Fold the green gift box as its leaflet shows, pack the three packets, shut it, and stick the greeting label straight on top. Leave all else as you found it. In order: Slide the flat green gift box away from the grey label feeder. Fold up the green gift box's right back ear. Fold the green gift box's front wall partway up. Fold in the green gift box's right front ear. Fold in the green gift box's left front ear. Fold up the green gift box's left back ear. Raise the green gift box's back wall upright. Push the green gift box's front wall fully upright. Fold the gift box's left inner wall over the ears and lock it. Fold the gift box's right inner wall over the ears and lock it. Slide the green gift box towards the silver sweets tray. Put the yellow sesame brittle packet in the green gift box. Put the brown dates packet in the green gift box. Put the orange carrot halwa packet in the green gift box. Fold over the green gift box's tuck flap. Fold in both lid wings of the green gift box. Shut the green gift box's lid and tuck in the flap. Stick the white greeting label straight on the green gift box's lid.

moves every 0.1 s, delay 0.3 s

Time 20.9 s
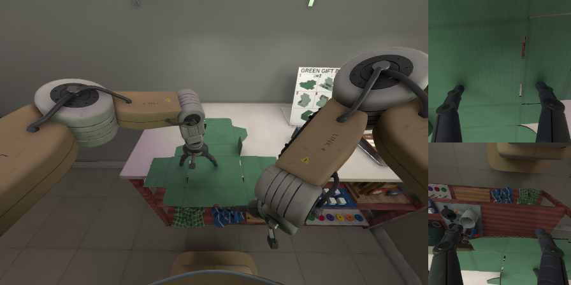C545 R532625299500594534400501497126t500426646i500573647e560524303 L482627342500599514400500502126t500574646i500426647e441538304 E500545

R499484546
R499496540e518510502 Lt500497501
R500503533 Li500504502
R500506524
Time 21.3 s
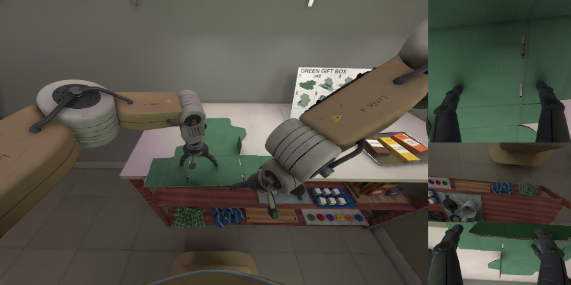C545 R532614315499594534400501496126t500426646i500575646e573516300 L481627342500599514400500502126t500575646i500425646e441538303 E500545

R500506517
R504500503 Lt500496502i500504502
R510494488i500498501
R521493474
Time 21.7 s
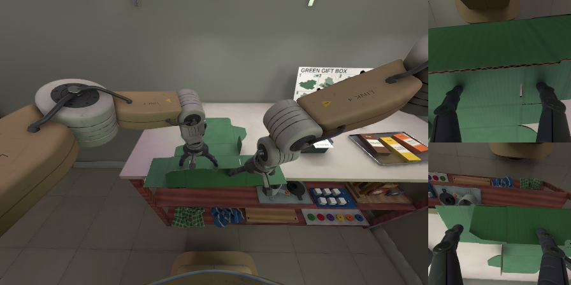C545 R532616325499594534400501497126t500426646i500576646e576520301 L481627342500599514400500502126t500575646i500425646e441538303 E500545

R532496466i500495502 Li500505502
R539504466
R543512470i500496501e532508494
R542520480e536516493
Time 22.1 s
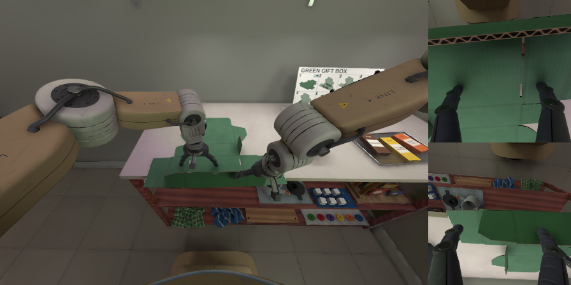C545 R540614316499594535400500497126t500425646i500575646e582518300 L481627342500599514400500502126t500575646i500425646e441538303 E500545

R538524490i500501500 Li500505502
R527520504 Li500506502
R515513517
R504502526
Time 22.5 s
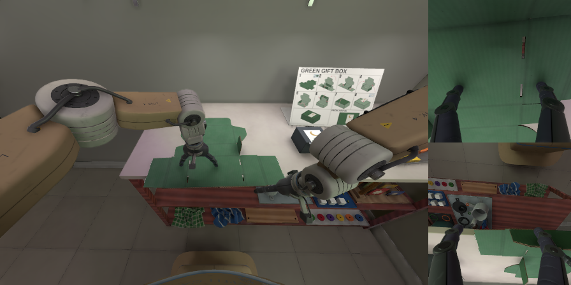C545 R557622308499594534400500498126t500425646i500572647e597524297 L481627342500599514400500502126t500575646i500425646e441538303 E500545

R497493528
R488487527
R480485527 Li500506503
R471485521i500501499
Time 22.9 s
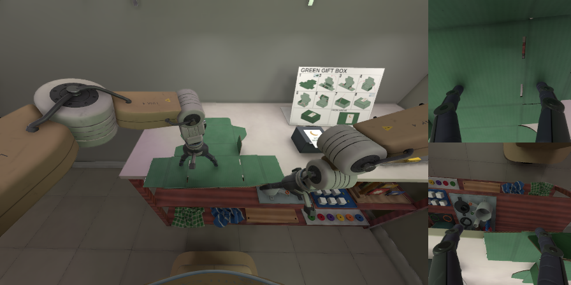C545 R560624317500594534400501498126t500426646i500574647e604527294 L481627342500599514400500502126t500576646i500425646e440538303 E500545

R464485513e466487512
R462487500i500503498
R463489490
R470494482i500505498
